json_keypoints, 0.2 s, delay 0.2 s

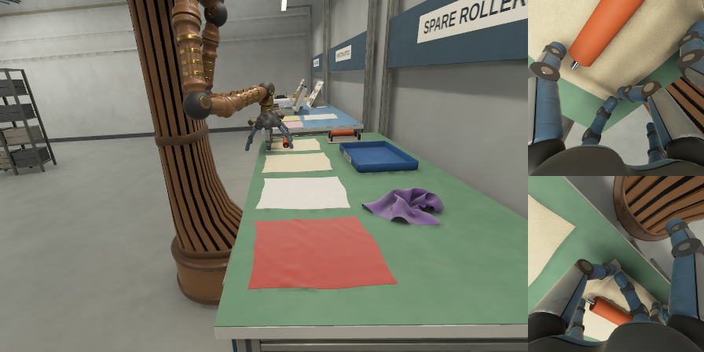R 344 -53 836, 0 0 -100, 1 100 0, 0, tips 0 -12 176, 116 0 177, 0 8 174, -116 0 177. L 345 104 836, 0 0 -100, -2 -100 0, 6, tips 0 16 176, 116 0 177, 0 -9 174, -116 0 176. Base. Camera 436 -1435 1186, -9 93 -34, 100 7 -7
{"right": {"points": [344.0, -52.9, 956.2, 343.9, -63.0, 836.2, 344.1, -42.7, 836.2], "thumb": [0.0, -12.2, 176.0], "index": [115.5, 0.0, 177.3], "middle": [0.1, 7.7, 174.4], "ring": [-115.6, 0.0, 176.9]}, "left": {"points": [344.7, 103.7, 955.7, 344.8, 91.3, 835.7, 345.2, 117.0, 835.8], "thumb": [0.0, 16.3, 175.6], "index": [115.9, 0.2, 177.0], "middle": [-0.2, -9.0, 173.8], "ring": [-116.0, -0.3, 176.5]}, "base": [0.0, 0.0, 0.000]}

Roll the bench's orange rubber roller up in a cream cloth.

{"right": {"points": [344.1, -53.2, 956.7, 343.8, -63.2, 836.7, 344.0, -43.2, 836.7], "thumb": [0.0, -5.2, 172.0], "index": [116.5, 0.0, 176.3], "middle": [0.1, -2.8, 168.4], "ring": [-116.6, 0.0, 176.9]}, "left": {"points": [345.7, 104.7, 955.6, 345.8, 95.2, 835.5, 346.0, 115.2, 835.6], "thumb": [0.0, 9.7, 172.6], "index": [116.9, 0.2, 176.5], "middle": [-0.2, -0.2, 168.7], "ring": [-117.0, -0.3, 176.5]}, "base": [0.0, 0.1, 0.000]}
